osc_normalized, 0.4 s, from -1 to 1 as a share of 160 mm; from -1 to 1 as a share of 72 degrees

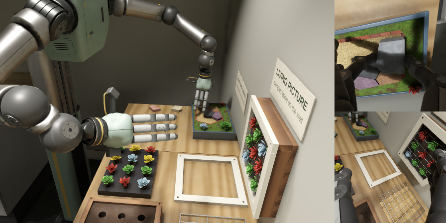R 464 -472 355, 56 74 -37, 81 -41 42, 126, tips 0 -75 145, 23 74 147, 0 74 147, -23 74 147. L 582 234 82, 0 -1 -100, 15 99 -1, 43, tips 0 32 145, 23 -85 142, 0 -29 146, -23 -87 141. Base. Camera 600 -1016 721, -14 86 -49, 98 17 1

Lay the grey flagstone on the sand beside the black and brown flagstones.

[0.000, 0.000, 0.000, 0.000, 0.000, 0.000, -1.00, 0.000, 0.000, 0.000, 0.000, 0.000, 0.000, 0.000, 0.000, 0.000, 0.000, 0.000, 0.000, 0.003, -0.016, -0.054, 0.001, 0.011, 0.001, 0.56, 0.000, 0.000, 0.000, 0.000, 0.000, 0.000, 0.000, 0.000, 0.000, 0.000, 0.000, 0.000, 0.000, 0.000, 0.000]
